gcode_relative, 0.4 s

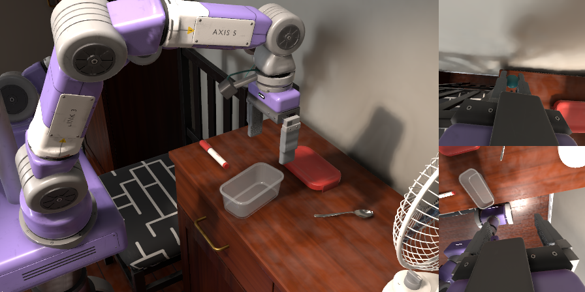R 407 -338 280, 0 0 -100, 0 -100 0, 94. L 765 66 110, 58 -5 -82, -8 -100 0, 24. Camera -50 -945 801, 41 71 -57, 87 -50 -1

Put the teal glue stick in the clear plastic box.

T2 G91 G1 X-61.0 Y-53.2 Z23.4 A0.4 B1.8 C-8.6 S0.1
